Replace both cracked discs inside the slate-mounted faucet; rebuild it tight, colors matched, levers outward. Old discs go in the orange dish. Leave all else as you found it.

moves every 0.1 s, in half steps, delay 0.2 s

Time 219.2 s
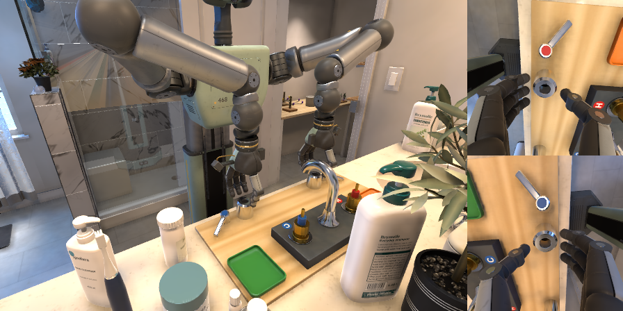C525 R509599398499600502446498584050t500466645i523533647m500533647r477533647e452492369 L571598436499600501554502416051t500535645i523467647m500466647r477467646e621496479

R498512503 L498514503500500500500
R498502503
hold
hold
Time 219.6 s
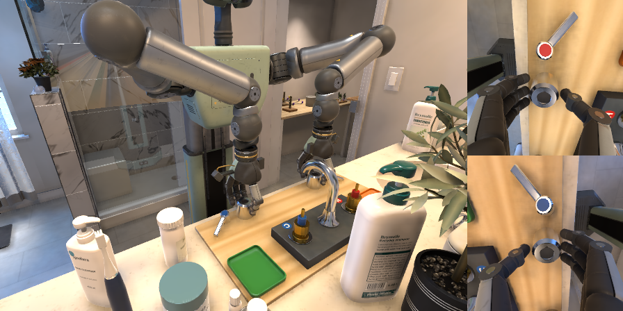C525 R509603398499600501446499584050t500466645i523533647m500534647r477533647e453494368 L571602436499600502554502416051t500535645i523467647m500466647r477467646e621499478

Rt500501500i500498500m500498500r500498500 Lt500498500i500502500m500502500r500502500
Rt500505500i500494500m500494500r500495500 Lt500495500i500505500m500505500r500505500
Rt500508500i500491500m500491500r500491500 Lt500491500i500509500m500508500r500508500
Rt500511500i500489500m500500499r500489500 Lt500489500i500511500m500510500r500510500
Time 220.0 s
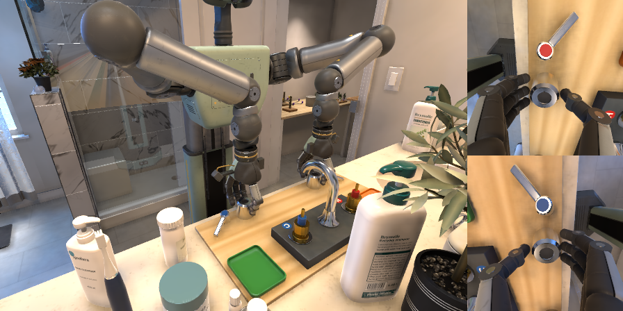C525 R509603397499600501446499584048t500467645i523531647m500532647r477531647e453494368 L571602436499600502554502416048t500533645i523469647m500468647r477469647e621499478

Rt500499500i500494500m500502500r500489500 Lt500499500i500507500m500501500
Ri500494500r500495500 Lt500490497i500502499m500506498r500502499
Rt500506499i500497499m500496499r500499499 Lt500480492i500505497m500513496r500505497
Rt500519495i500493497m500491498r500496498 Lt500472488i500509496m500518495r500509496
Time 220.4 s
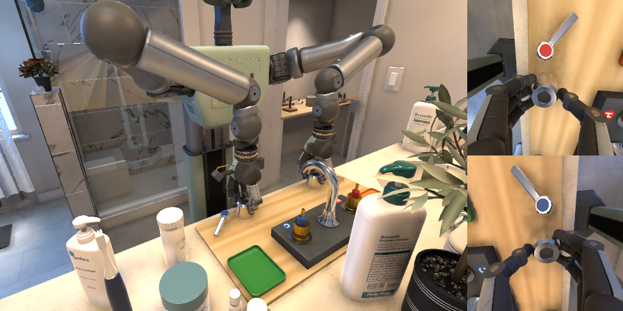C525 R509603398499600501446499584046t500469645i523522647m500533647r477521647e453494368 L571602436499600502554502416043t500529645i523478646m500469647r477477646e621499478

Rt500527491i500489496m500487497r500490496 Lt500475490m500520495r500510497
Rt500526490i500488496m500486497r500488496 Lt500474490i500511497m500523494r500512497
Ri500487496m500484497r500487496
hold
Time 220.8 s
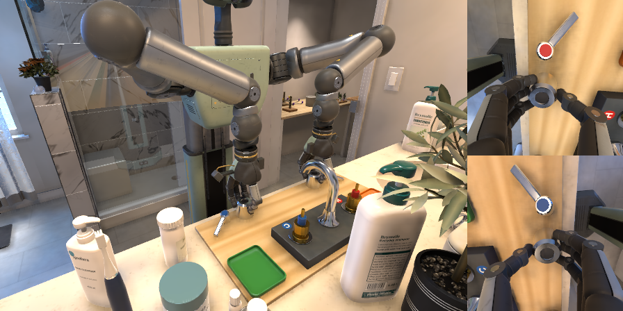C525 R509603397499600501446499584041t500473644i523521646m500532647r477520646e453494368 L571602436499600502554502416040t500526644i523479645m500468647r477478645e621499478

hold
R499456502t500519494i500489497m500487497r500490497 L499458502
R499412502e473444521 L500416500
R498386503t500521493m500486497e465430530 L499394502e488434533
R498378503500498500500t500524491i500487496m500484496r500488496e463434531 L498388503500498500500e475418539
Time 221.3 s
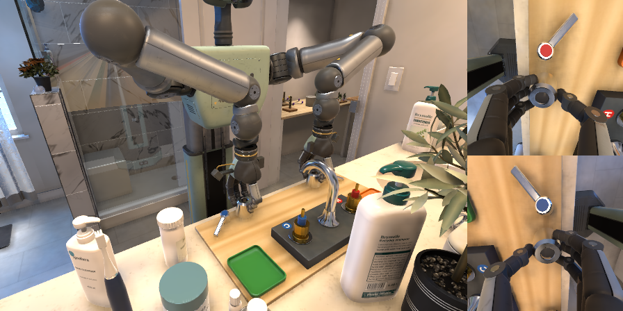C525 R510597397499600501446499584041t500473644i523521647m500532647r477520646e449488370 L571596435499600502554502416040t500526644i523479645m500468647r477479645e621494481

R503396499500488500500t500526489i500486495m500483496r500487495e473448528 L500402496500490500500e475428532
R511422490500474500500t500528489i500485495m500482496r500486495e488462523 L504422486500476500500e478450519
R523456479500448500500e509476515 L510450473501456498500e475460505
R533484471499424502500e525486509 L514474464500440500500e479474492
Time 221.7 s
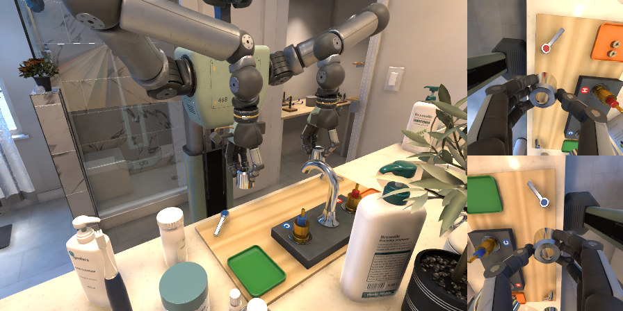C525 R510574397500600501441499581040t500474644i523521646m500532647r477520646e443476377 L571574435499600501558501419040t500526644i523479645m500468647r477479645e616478489

R538496467497412501500e535490505 L515488455498426499500e487494480
R539498465498406499500e533490507 L517496451498416499500e494508472
R538498467498406499500e535490508 L517500451498414499500e496514469
R538498467496404500500e537490509 L517498451498412499500e496514469
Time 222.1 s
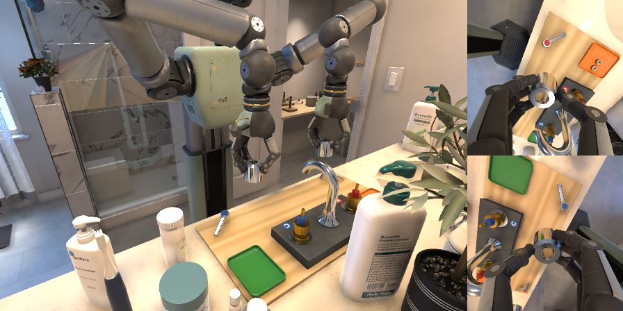C525 R517570390499600500407499536040t500474644i523521646m500532647r477520646e449473379 L574569426499600500590501455040t500526644i523479645m500468647r477479645e613476485

R538498467496404500500e538490510 L515498450498410499500e489506469
R539498465497402501500e540490511 L516498449497410501500e483496470
R539498465497404501500e541490514 L516498449497410501500e485500471
R539498465497404501500e541490517 L518498450497410501500e492512469
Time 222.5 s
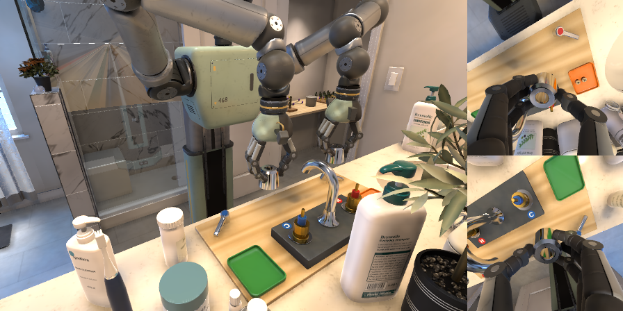C525 R526570382499600498406499465040t500474644i523521646m500532647r477520646e457471381 L578569415499600499598502521040t500526644i523479645m500468647r477479645e611477479

R539498465496404502500e545490519 L517500451497412501500e493520467
R538498467496406502500e546492520 L516502453497416501500e490518467
R535502470496412502500e543494518 L514506456496424502500e485506471
R532508473498420503500 L512514463496432502500t500475491i500510497m500524493e487508473
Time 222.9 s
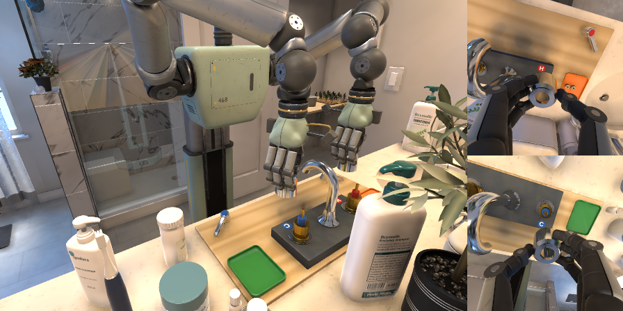C525 R535570374500600497453497412040t500474644i523521646m500532647r477520646e466468385 L583569403499600497563503577040t500526644i523479645m500468647r477479645e609480472

R522534481499444502500 L506536475499450502500e497524472
R511560490498466499500 L502556485499470502500
R503564495498484499500 L502556494498488499500
R500548500 L500544500
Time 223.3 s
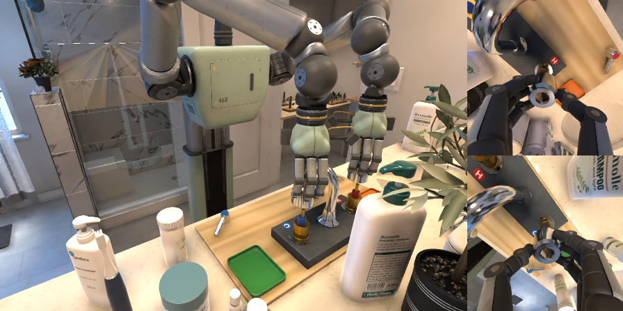C525 R541576369500600495502495400040t500474644i523521646m500532647r477520646e473471386 L585575396498600496523505597040t500526644i523479645m500468647r477479645e608484467

R498524503 L497524505500500500500
L497504505
hold
hold
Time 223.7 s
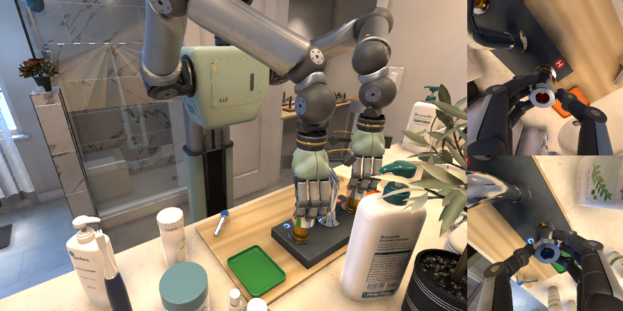C525 R542585368500600495506495400040t500474644i523521646m500532647r477520646e475474384 L586584395499600495520505598040t500526644i523479645m500468647r477479645e609488465

hold
R496500500 L497500501
R496502500 L497502501
R496504500 L497504501
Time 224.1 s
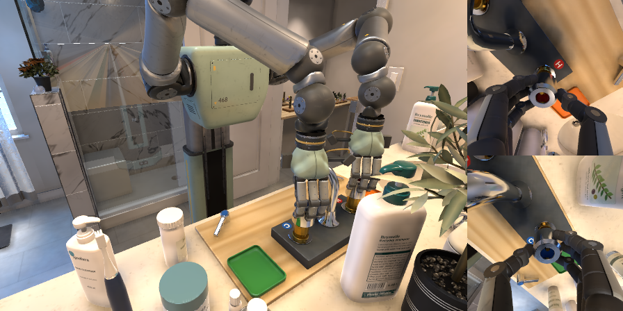C525 R541585368500600495506495400040t500474644i523521646m500532647r477520646e475474384 L585584395499600495520505598040t500526644i523479645m500468647r477479645e609488465

R497506501 L497506501
R499508502 L499508502
R499508502 L499510502
R499508502 L499510502
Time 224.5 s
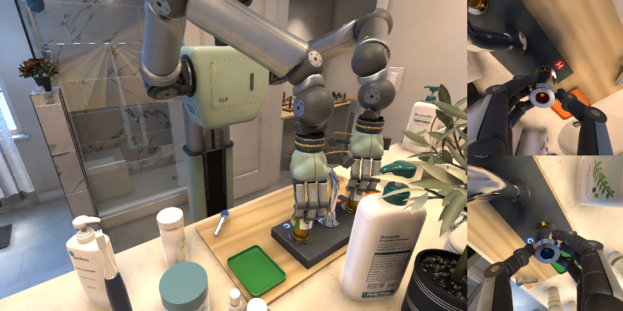C525 R541586368500600495506495400040t500474644i523521646m500532647r477520646e475475383 L585585395499600495520505598040t500526644i523479645m500468647r477479645e609489465

R498508503 L499508502
R498508503 L498508503
R498508503 L498508503
R499508502 L498510503
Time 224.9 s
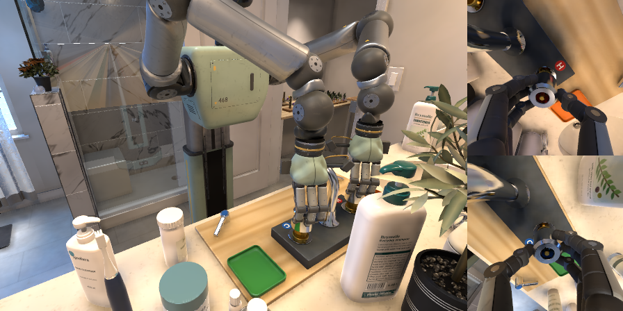C525 R541589368500600495506495400040t500474644i523521646m500532647r477520646e476476383 L585588395499600495520505598040t500526644i523479645m500468647r477479645e609490464

R499508502 L497510501
R499508502 L497508501
R497508501 L499508502
R497508501 L499508502
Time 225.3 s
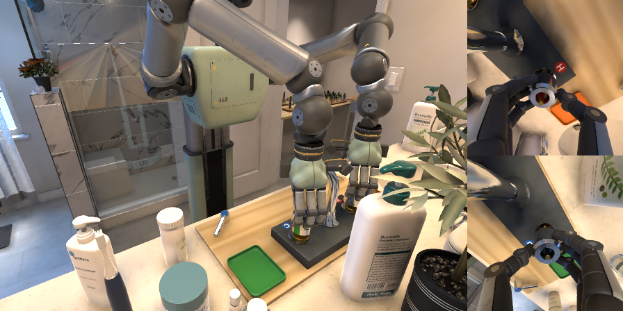C525 R541591368500600495506495400040t500474644i523521646m500532647r477520646e476478382 L585590395499600495520505598040t500526644i523479645m500468647r477479645e609492464

R499508502 L499510502
R499508502 L498510503
R499508502 L498508503
R498508503
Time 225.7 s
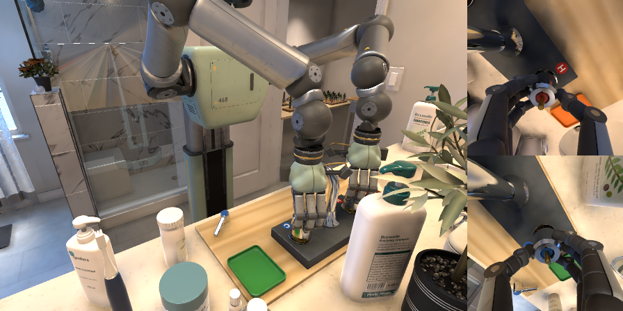C525 R541593368500600495506495400040t500474644i523521646m500532647r477520646e477479382 L585593395499600495520505598040t500526644i523479645m500468647r477479645e610493463

R499496502 L498498503
R499492502m500481495
hold
hold
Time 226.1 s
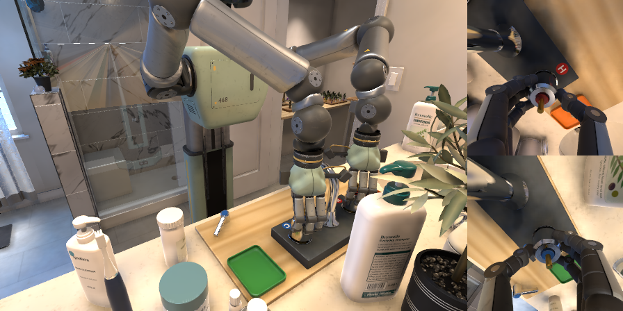C525 R541594368500600495506495400040t500474644i523520646m500532647r477520646e477480381 L585593395499600495520505598040t500526644i523479645m500468647r477479645e610493463

hold
hold
L499498502
R497502501
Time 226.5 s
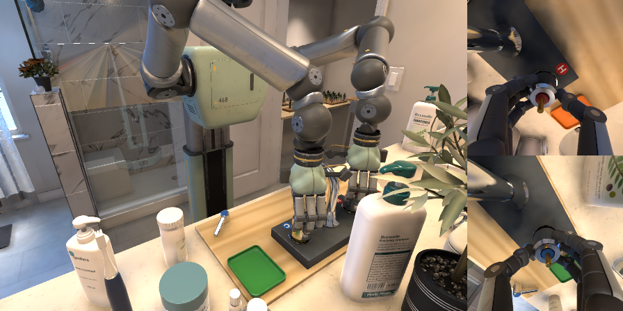C525 R541594368500600495506495400040t500474644i523520646m500532647r477520646e477479382 L585593395499600495520505598040t500526644i523479645m500468647r477479645e610493463

R497504501
R499504502
R499504502
R499504502
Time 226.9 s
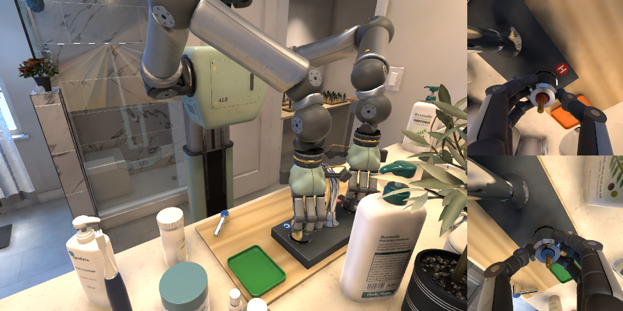C525 R541594368500600495506495400040t500474644i523520646m500532647r477520646e477480381 L585593395499600495520505598040t500526644i523479645m500468647r477479645e610493463

hold
R499498502
hold
hold
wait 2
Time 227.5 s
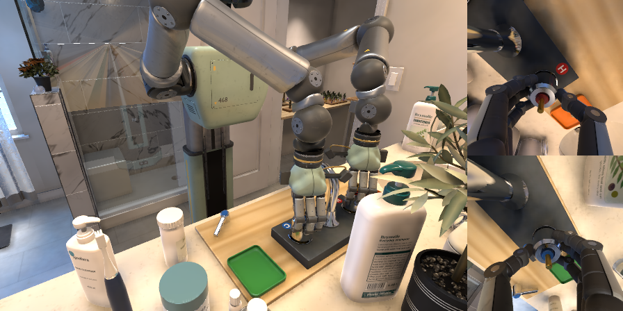C525 R541594368500600495506495400040t500474644i523520646m500532647r477520646e478480381 L585593395499600495520505598040t500526644i523479645m500469647r477479645e610493463

hold
R499498502500516500500 L499498502500516500500
R499498502500534500500 L499498502500534500500
R499500502500552500500 L500498500500552500500
R500500500500568500500e501538479 L500498500500568500500
R500498500500586500500 L501498498500586500500t500475491i500509498m500524493r500510497e483482489
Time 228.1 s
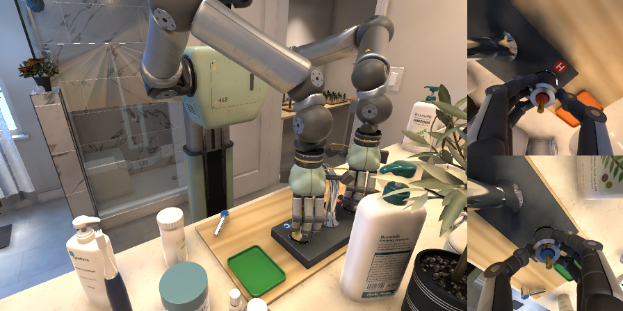C525 R541594368499600495482495402040t500474644i523520646m500532647r477520646e478482380 L586593395498600495543505590040t500526644i523479645m500469647r477479645e609492463

R501498498500602500500 L501498498502602501500
R501500498500610500500 L499498497500610500500e484494485
R499500497500610500500 L499498497500608500500
R498500496500612500500 L498500496500612500500e487506482
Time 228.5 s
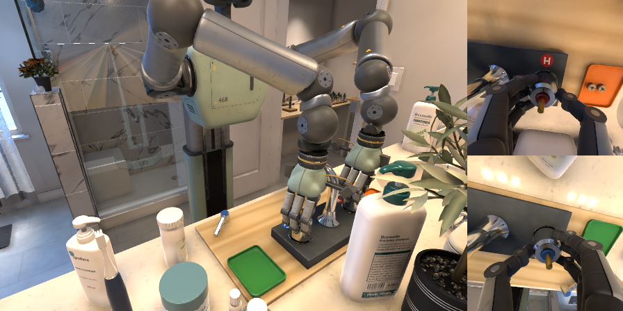C525 R542595368496600497422495438040t500474644i523520646m500532647r477520646e477489376 L586593394495600498592505539040t500526644i523480646m500469647r477479645e606489462

R498500496500612500500e501524491 L497500498500612500500e490510482
R497500498500610500500 L495498497501610503500
R497500498500608500500 L494500498502610501500e484506480
R494500498500608500500e495518492 L494500498500610500500
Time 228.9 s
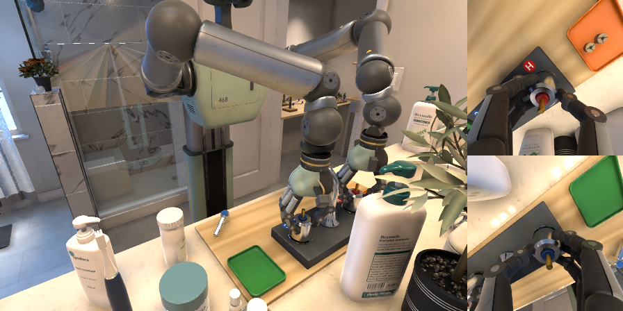C525 R542595367495600501402495518040t500474644i523520646m500532647r477520646e476495374 L586593393495600503591506458040t500526644i523479646m500469647r477479645e603489459

R494500498500612500500e495506497 L493500500499612502500e486502484
R494500498502612501500e493506496 L492500502499612502500e490506486
R493500500502608501500 L492500502502610501500e489502488
R493500500500610500500e487508494 L492500502502610501500e489498491
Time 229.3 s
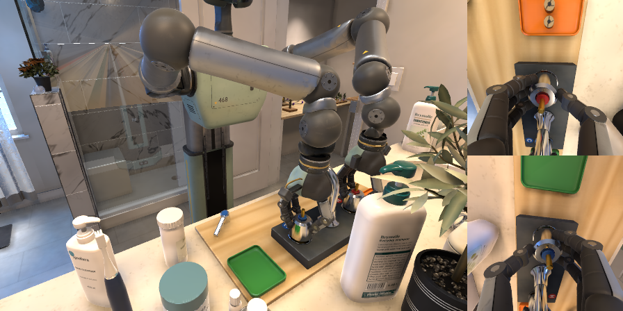C525 R542595366498600504447495584040t500474644i523520646m500532647r477520646e474497372 L585593393499600505530505405040t500526644i523479646m500469647r477479645e601489456

R492500502500610500500 L492500505502610501500e490498494
R492500502500610500500e485508493 L494500506502610501500e496504495
R493500503503610499500e487504494 L494500506502610501500e498500499
R493500503503610499500 L495500508501610503500e503500502
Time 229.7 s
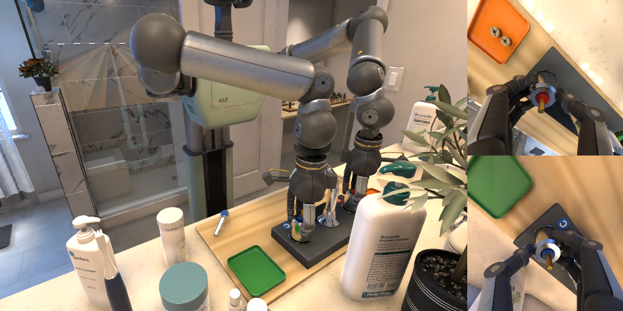C525 R541595366501600504527495596040t500474644i523520646m500532647r477520646e469499370 L585593393503600504449505414040t500526644i523479646m500469647r477479645e600488455

R494500506500612500500e490506496 L495500508502612501500e502498504
R494500506500610500500t500526490i500487496m500480494r500486496e497504498 L497500508502610501500e503502502
R496500507500608500500e498502499 L497500508502610501500
R497500505501612498500e498502499 L499500509500610500500
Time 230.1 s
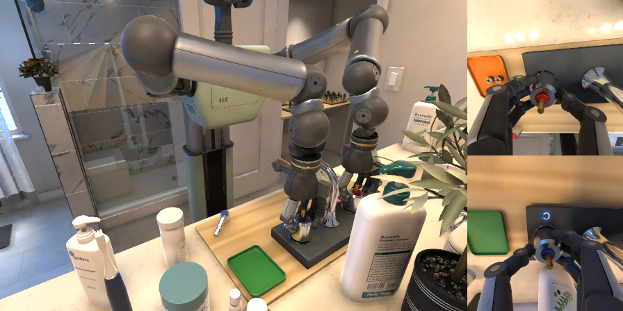C525 R540595367504600502589495545040t500474644i523520646m500532647r477520646e467500369 L584593394505600501402505480040t500526644i523479646m500469647r477479645e601487457

R497500505501604498500 L500500507500602500500
R498494503500564500500e506500502 L500494507502564501500
R498488503500522500500 L500488504502522501500
R498486503 L500488504
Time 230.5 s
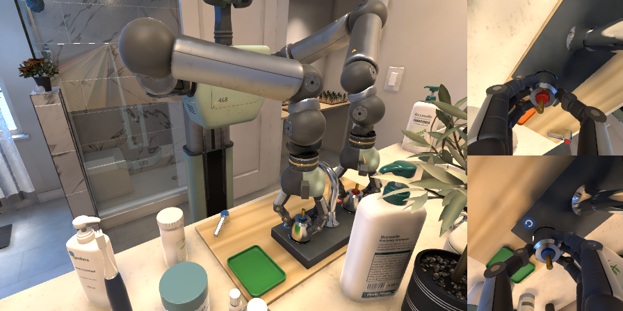C525 R540595367504600499597495478040t500474644i523520647m500532647r477520646e467500369 L584593394504600497412505547040t500526644i523479646m500469647r477479646e600482459

hold
hold
R497496505500500500500 L497496505500500500500
hold
hold
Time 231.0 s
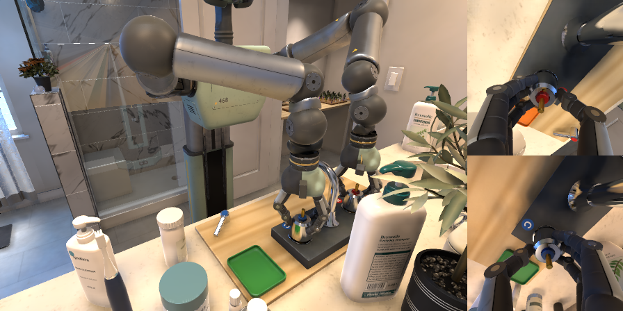C525 R540595367504600499597496476040t500474644i523521647m500532647r477520647e467500369 L584593394504600498413504548040t500526644i523479646m500469647r477479646e600482459

hold
R498496503500500500500 L498496503500500500500
hold
hold
hold
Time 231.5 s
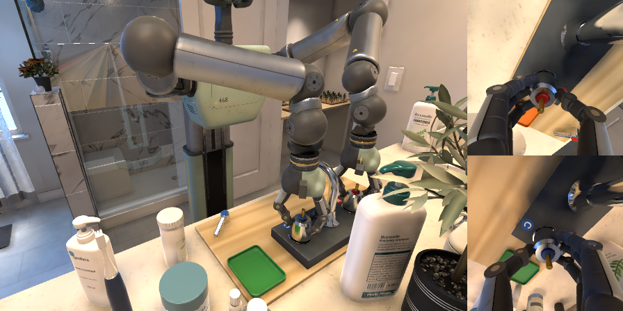C525 R540595367504600499597496475040t500474644i523521647m500532646r477520647e467500369 L584593394504600498413504549040t500526644i523479646m500469647r477479646e600482459

R498498503500500500500 L498498503500500500500
Li500509497m500525492r500509497
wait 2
R499492502498496499500t500521493i500489496m500484496r500488496 L498492503501496498500t500480493i500507498m500519495r500507498
R499488502499494497500t500508498i500496499m500494499r500495499 L500488504t500492498i500503499m500508498r500503499
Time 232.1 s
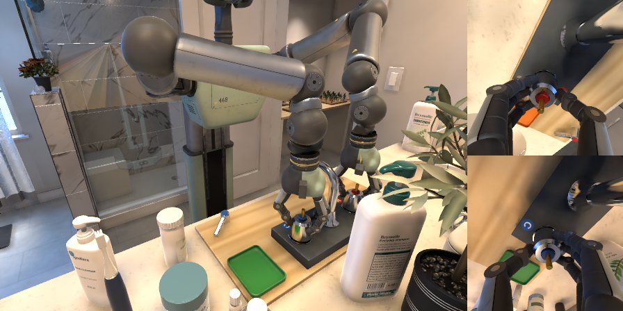C525 R540595367504600499597496474040t500474644i523521647m500532646r477520647e467500369 L584593394504600498413504550040t500526644i523480646m500469647r477479645e600482459

Rt500499500i500501500m500501500r500501500 L500488504498496499500t500501500i500499500m500499500r500499500
R499488502500496500500
Rr500501500 L500490504500498500500i500499500
Rt500500499i500500499m500501500r500501500 L498494503500498500500t500500499m500499500r500499500
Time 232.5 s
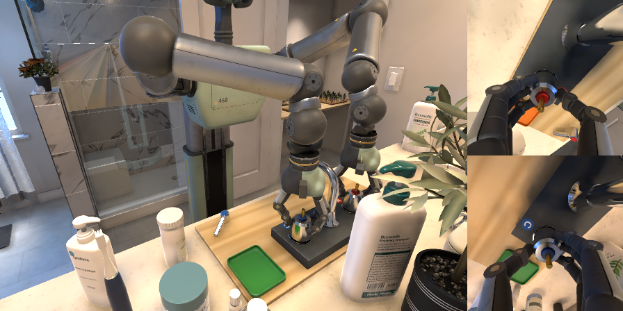C525 R540594367504600499597496477044t500472645i523523647m500534647r477522647e467499369 L584592394504600497412505548044t500528645i523478646m500467647r477478646e600482460

R499498502500498500500t500498500i500502500m500503500r500502500 L499498502500498500500t500502500i500498500m500498500r500497500
Rt500494500i500507500m500506500r500508500 L499498502500498500500t500507500i500492500m500494500r500491500
R499498502500498500500t500492500i500512499m500506500r500512499 L501498503500498500500i500488500r500490501
R499498502500496500500t500494500i500510499m500503500r500509499 L499498502500496500500i500491500m500497499
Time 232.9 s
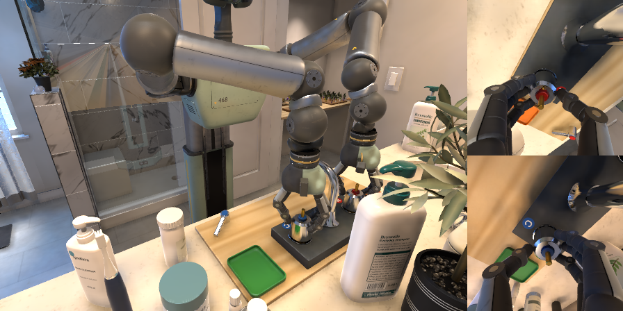C525 R540593367504600499597496478049t500470645i523525647m500536647r477525647e467499369 L584592394504600498412505547048t500530645i523474646m500464647r477474646e600482459

R499500502500488500500t500497500i500505500m500500499r500505500 L499500502500488500500i500496500m500501499
R499500502500474500500i500501500m500498500 L499500502500474500500m500502500
R499498502500442500500i500499500m500498500 L500500500500442500500m500503500
R499498502499410502500m500497500e513484509 L498498499500410500500
